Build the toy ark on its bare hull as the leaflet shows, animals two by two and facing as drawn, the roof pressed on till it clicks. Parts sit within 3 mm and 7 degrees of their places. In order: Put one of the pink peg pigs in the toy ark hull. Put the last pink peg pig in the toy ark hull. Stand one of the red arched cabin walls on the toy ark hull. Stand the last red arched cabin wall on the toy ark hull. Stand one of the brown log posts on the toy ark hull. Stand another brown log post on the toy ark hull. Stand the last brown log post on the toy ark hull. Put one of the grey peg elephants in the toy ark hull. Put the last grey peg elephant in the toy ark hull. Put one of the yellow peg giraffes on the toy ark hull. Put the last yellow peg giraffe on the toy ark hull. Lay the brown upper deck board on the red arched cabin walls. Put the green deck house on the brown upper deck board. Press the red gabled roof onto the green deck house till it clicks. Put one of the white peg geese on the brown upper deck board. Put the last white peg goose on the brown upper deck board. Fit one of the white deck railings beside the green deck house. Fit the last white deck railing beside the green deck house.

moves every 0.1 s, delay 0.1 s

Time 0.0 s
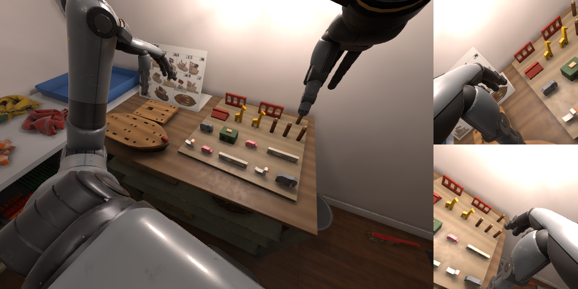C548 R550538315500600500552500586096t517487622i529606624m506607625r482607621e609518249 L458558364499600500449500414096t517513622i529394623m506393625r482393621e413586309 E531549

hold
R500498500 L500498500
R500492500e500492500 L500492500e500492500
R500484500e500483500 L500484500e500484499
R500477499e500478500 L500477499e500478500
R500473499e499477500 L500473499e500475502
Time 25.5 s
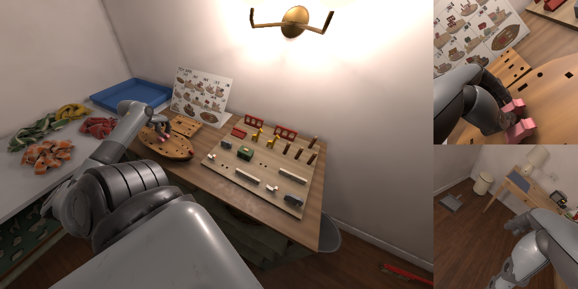C545 R645569201500600500586500449096t517487622i529606623m506607625r482607621e582526135 L437631396499600500445500416012t516469623i525440625m506440624r486457556e413595289 E552546

Lt500502500i500497500m500497500
Lt500502500i500497500m500497500
Li500497500m500497500r500500501
L500500499r500501505
hold
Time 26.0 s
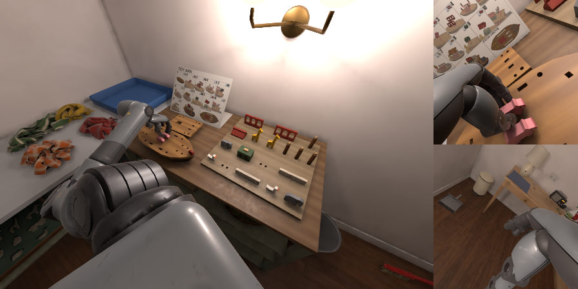C545 R645569201500600500586500449096t517487622i529606623m506607625r482607621e582526135 L437631396499600500445500416018t516471623i525437625m506436625r486457558e413595289 E552546

Lr500502504
Lr500501503
Li500499500r500501504
hold
L500494500
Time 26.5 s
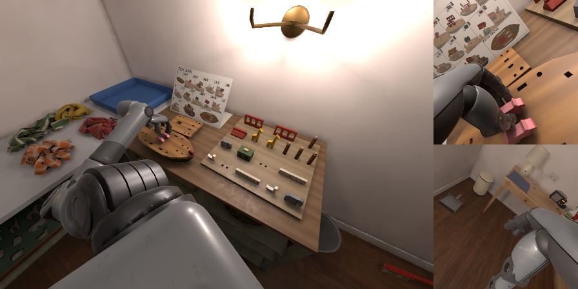C545 R645569201500600500586500449096t517487622i529606623m506607625r482607621e582526135 L437631396499600500446500416019t516471623i525436625m506436625r487459564e413595289 E552546

L500482500
L508473503t500503501i500497500m500496500r500500501
L521471507
L535478511m500497500e501492519
L545491514r500500501
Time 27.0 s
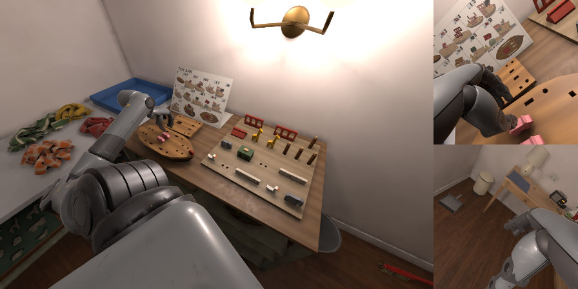C545 R645569201500600500586500449096t517487622i529606623m506607625r482607621e582526135 L445619399499600500445500416024t516474624i525433625m506433625r487459566e413592295 E552546

L551499516500501500500
L553501517
L553501517
L553501516
L553501516
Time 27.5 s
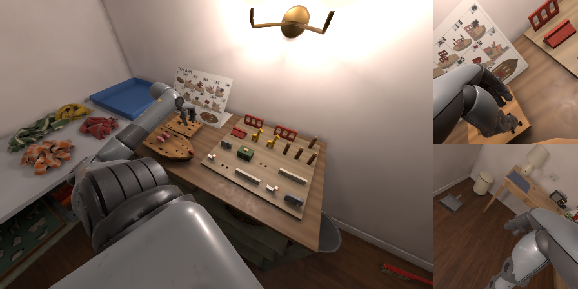C545 R645569201500600500586500449096t517487622i529606623m506607625r482607621e582526135 L474619408498600500445499416025t516474624i525433625m506432625r487459566e421591310 E552546

L552501516
L552501516500501499500
L553501516
L554501516
L554501516
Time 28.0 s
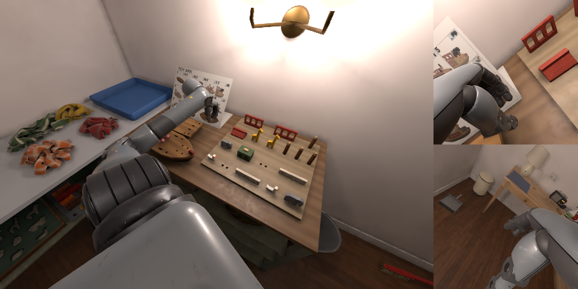C545 R645569201500600500586500449096t517487622i529606623m506607625r482607621e582526134 L503620417499600499445499417025t516474624i525433625m506432625r487459566e436590327 E552546

L553501515
L553501515
L554502515
L554502515501501499500
L554502515
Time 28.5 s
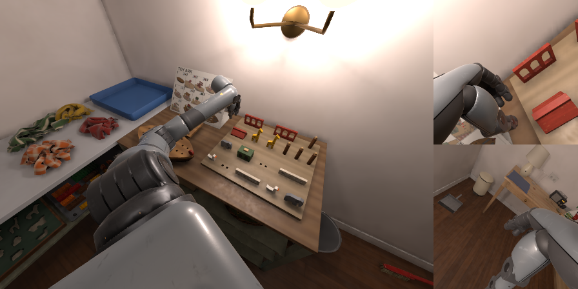C545 R645569201500600500586500449096t517487622i529606623m506607625r482607621e582526134 L532621426499600499445499417025t516474624i525433625m506432625r487459566e461589339 E552546

L554503515
L551504514
L546506512
L536509509
L524513506
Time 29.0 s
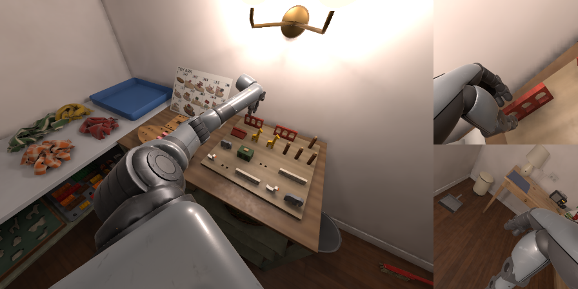C545 R645569201500600500586500449096t517487622i529606623m506607625r482607621e581526135 L557623433499600499445499417025t516474624i525432625m506432625r487459567e489583343 E552546

L514512503
L505506501
L500502500
hold
L501500499
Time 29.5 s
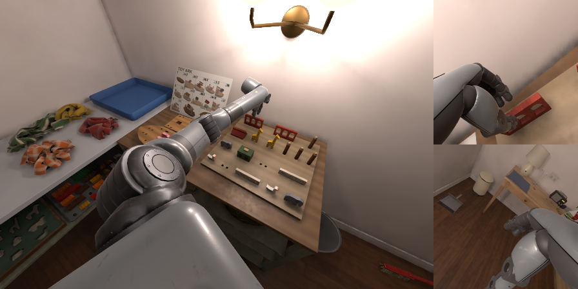C545 R645569201500600500586500449096t517487622i529606623m506607625r482607621e582526135 L560626435500600500444500417025t516474624i525432625m506432625r487459567e494582342 E552546

hold
hold
L501501500
hold
hold
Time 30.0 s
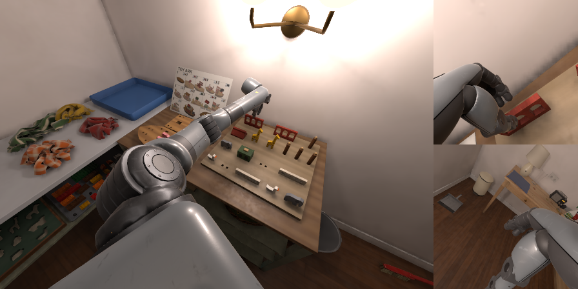C545 R645569201500600500586500449096t517487622i529606623m506607625r482607621e582526135 L561626434500600500444500417025t516474624i525432625m506432625r487459567e494582342 E552546

hold
L499506500
L498513501t501496500i500503500m500503500
L498515501t501493500i500505500m500505500
L499512500t500494500m500505500
L500506500t500494500i500505500m500505500
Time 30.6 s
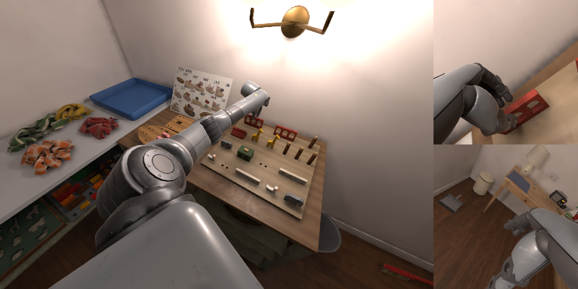C545 R645569201500600500586500449096t517487622i529606623m506607625r482607621e582526134 L560631435500600500444500417017t517470624i525436625m506436625r487459567e495583341 E552546

L499502500t500495500i500505500m500505500
Lt500495500i500505500m500505500
Lt500499500i499506500m500501500
L500500500t501486495i500506498m500506497r500500499
Lt503472488i499512495m500512494r500500497
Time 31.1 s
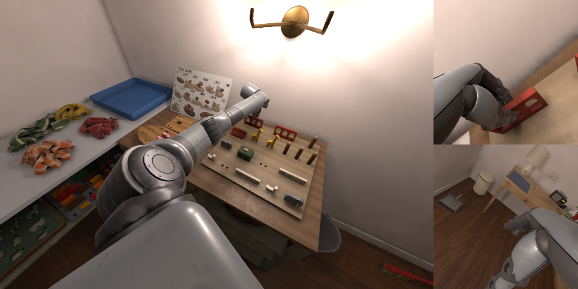C545 R645569201500600500586500449096t517487622i529606623m506607625r482607621e582526135 L560632435500600500444500417009t517466625i525441625m506440625r487459567e495583342 E552546

Lt505462481i499517492m500517491
Lt505465482i499518492r500500497
Lt506465482i498519492m500518491r500500497
hold
L499499500r500500497
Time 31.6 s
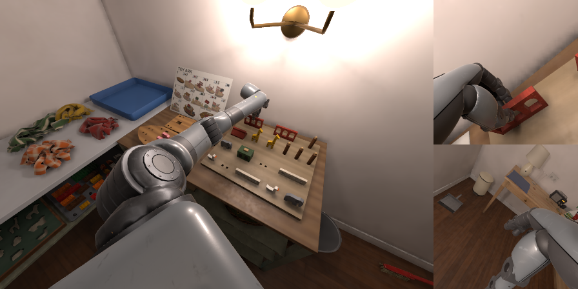C545 R645569201500600500586500449096t517487622i529606623m506607625r482607621e582526135 L560633435500600500444500417005t516463623i525441625m506441624r487459562e495583341 E552546

hold
Lr500499497
hold
hold
L499490500r500499498
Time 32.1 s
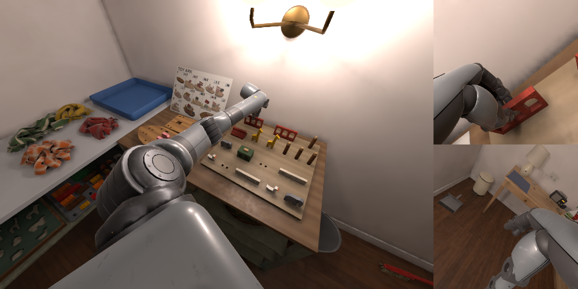C545 R645569201500600500586500449096t517487622i529606623m506607625r482607621e582526135 L560632435500600500444500417005t516463623i525441625m506441624r487458558e495583341 E552546

L497481499
L488473497
L478470494
L466469492499500500500e458502504
L458471490e452501502
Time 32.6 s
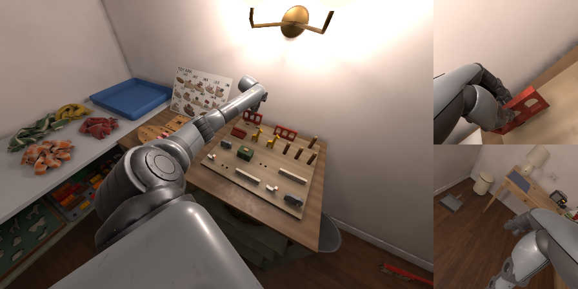C545 R645569201500600500586500449096t517487622i529606623m506607625r482607621e582525135 L553620433500600500444500417005t516463623i525441625m506441625r486457556e481584343 E552546

L454474489
L453477488499499500500
L451481487
L449486487
L448493487
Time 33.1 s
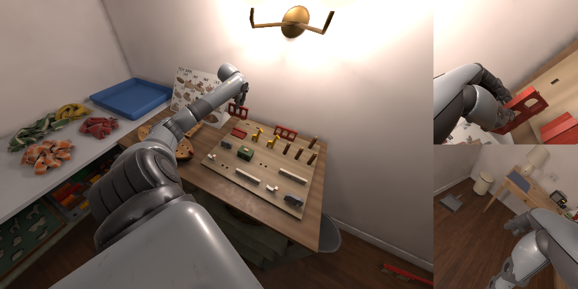C545 R645569201500600500586500449096t517487622i529606623m506607625r482607621e582526135 L528608426500600500445500416005t516463623i525441625m506441625r486457556e455585340 E552546

L447499487
L446502487
L446502487
L447503486499499500500
L447504486
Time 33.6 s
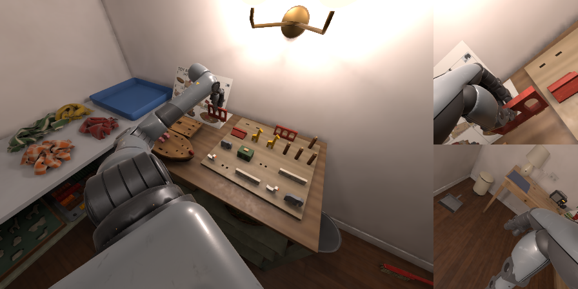C545 R645569201500600500586500449096t517487622i529606623m506607625r482607621e582526135 L499607419500600500445500416005t516463623i525441625m506441625r486457556e434587327 E552546

L447503486
L446503486
L446504486
L447504486
L447504487
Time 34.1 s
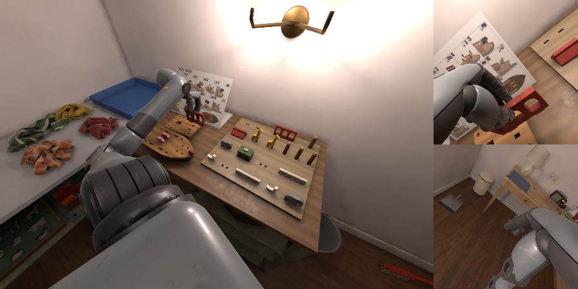C545 R645569201500600500586500449096t517487622i529606623m506607625r482607621e582526135 L470609411500600500445500416005t516463623i525441625m506441625r486457556e422591312 E552546

L448505487
L453507487t507465482i498520491m500518490
L460509489
L472512493
L484513496
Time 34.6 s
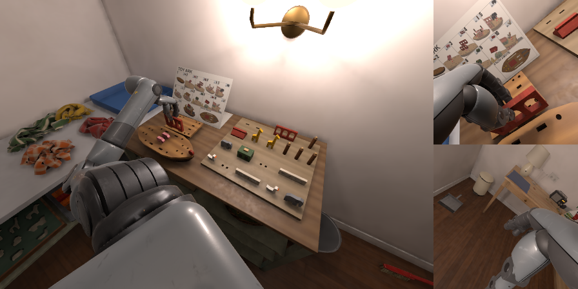C545 R645569201500600500586500449096t517487622i529606623m506607625r482607621e582526135 L447612405500600500445500416005t517463623i525441625m506441624r486457556e417592303 E552546

L492508498500499501500
hold
hold
hold
hold
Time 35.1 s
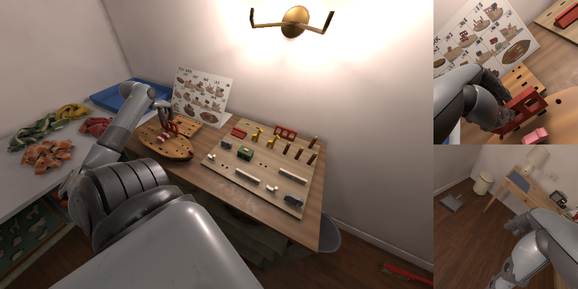C545 R645569201500600500586500449096t517487622i529606623m506607625r482607621e582526135 L442616404499600500446499416005t517463623i525441625m506441624r486457556e416593300 E552546

hold
L500502499501501499500
L500504499502501499500
L499505499502501499500
L499505499502502499500
L499505499
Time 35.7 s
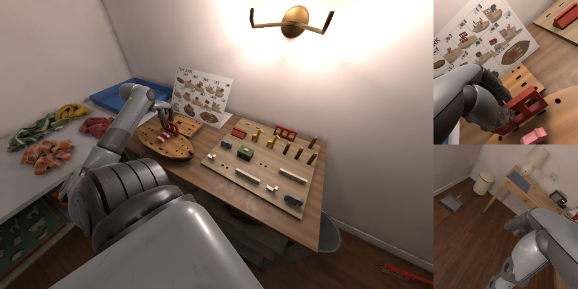C545 R645569201500600500586500449096t517487622i529606623m506607625r482607621e582526135 L442617403501600502444502417005t517463623i525441625m506441624r486457556e416595298 E552546

L499504499
L500504500
L500504500
L500503500
L500503500
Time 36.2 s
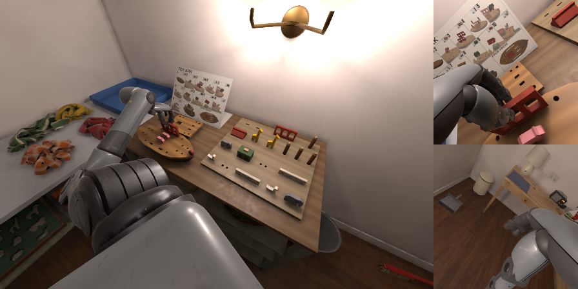C545 R645569201500600500586500449096t517487622i529606623m506607625r482607621e582526135 L442620403501600503444503417005t517463623i525441625m506441624r486457556e417596298 E552546

L500503500
L500503500
hold
hold
hold
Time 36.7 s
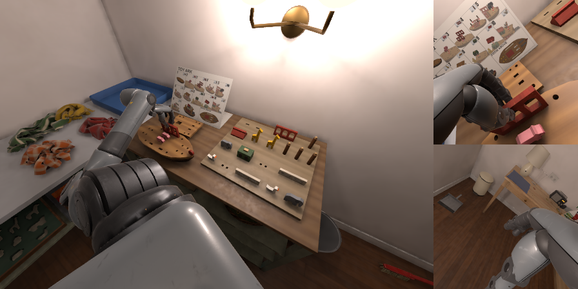C545 R645569201500600500586500449096t517487622i529606623m506607625r482607621e582526135 L442621403501600503444503417005t517463623i525441625m506441624r486457556e417596297 E552546

hold
L501501500
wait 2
L500502499t505473489i499516494m500513494
L500503499t502491497i500505498m500505498
Lt500501500i500499500m500499500
Lt500501500i500499500
Lt500501500i500498500m500498500
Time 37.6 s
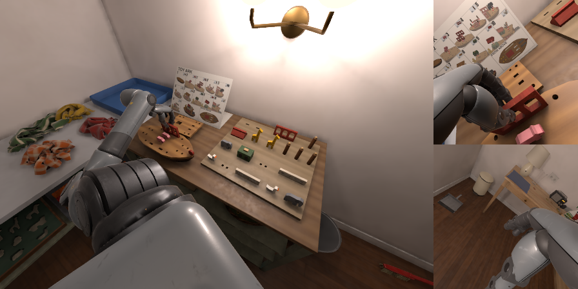C545 R645569201500600500586500449096t517487622i529606623m506607625r482607621e582526135 L442622403501600503444503417009t516466624i525439625m506440625r486457556e417596297 E552546

Lt500501500i500498500m500498500
Lt500505500i500496500m500496500r500501502
L500500500m500496500r500501505
Lt500503500i500499500m500498500r500501505
L500497501m500501500r500501506
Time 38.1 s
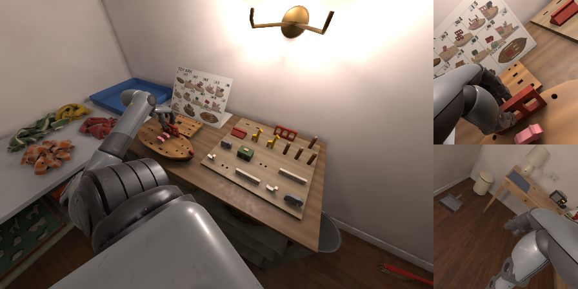C545 R645569201500600500586500449096t517487622i529606623m506607625r482607621e582526135 L442622403501600503444503417018t516470624i525435625m506435625r487459561e417596297 E552546

L501486501m500501500r500501505
L504476501t500503500i500498500m500498500r500501504
L516473504t500504500i500496500m500496500
L530476508r500500501
L542486512r500500501
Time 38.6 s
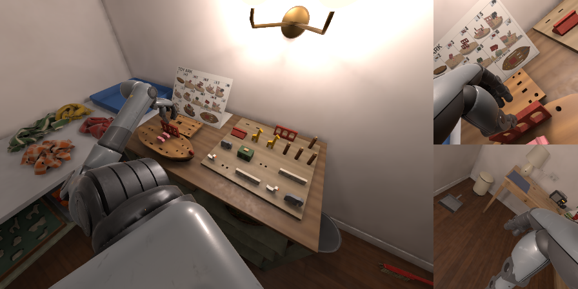C545 R645569201500600500586500449096t517487622i529606623m506607625r482607621e582526135 L449611405501600503444503417024t516474624i525433625m506433625r487460566e417593302 E552546

L549496514
L552500514
L552501513
L552501512
L552501511
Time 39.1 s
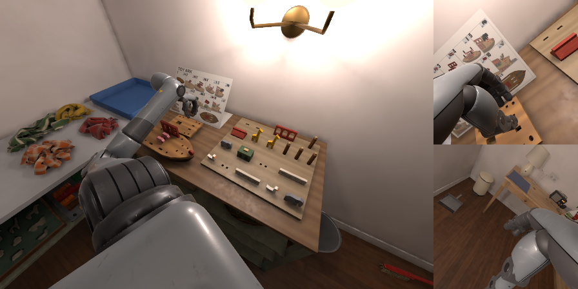C545 R645569201500600500586500449096t517487622i529606623m506607625r482607621e582526135 L477611412501600502444502417025t516474624i525432625m506432625r487460567e425592316 E552546

L553502510e519495524
L553502509500500500500
L553501508
L554502506500500499500
L554502504
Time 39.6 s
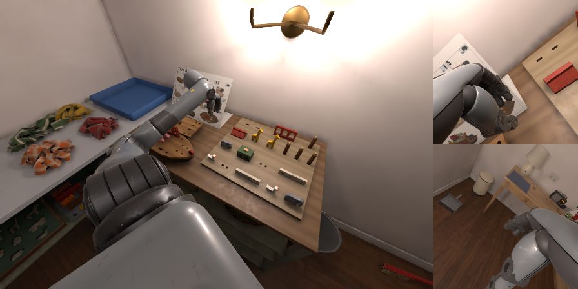C545 R645569201500600500586500449096t517487622i529606623m506607625r482607621e582526135 L506612417501600502444502417025t516474624i525432625m506432625r487460567e438590329 E552546

L554502503
L554502501500500500500
L554502500
L555502498
L555502497
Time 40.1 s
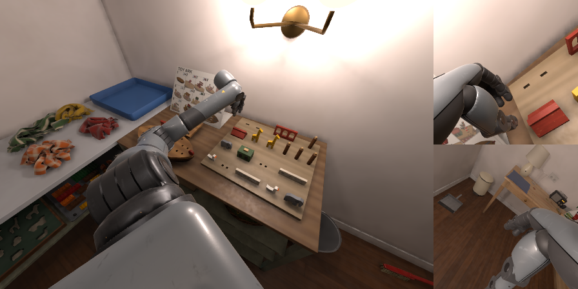C545 R645569201500600500586500449096t517487622i529606623m506607625r482607621e582526135 L536613418500600501445501417025t516474624i525432625m506432625r487460567e458589338 E552546

L554502495
L554502494
L553504492500500500500
L553505491
L553507491
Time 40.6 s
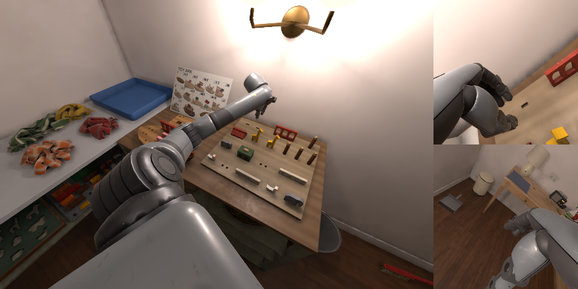C545 R645569201500600500586500449096t517487622i529606623m506607625r482607621e582526135 L565615415500600500445500417025t516474624i525432625m506432625r487460567e482588341 E552546

L552509490
L551511489
L550512489500501500500
L544514490
L537515491
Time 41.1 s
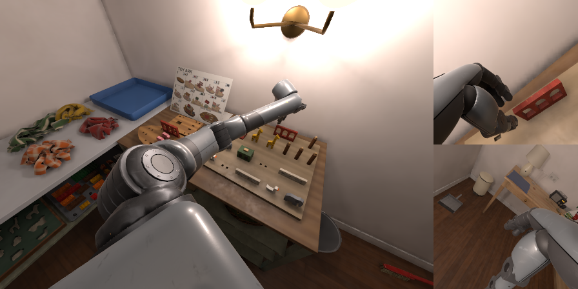C545 R645569201500600500586500449096t517487622i529606623m506607625r482607621e582526135 L593621410500600500444500417025t516474624i525432625m506432625r487460567e507583337 E552546

L525516494
L514515496
L504510499
hold
hold
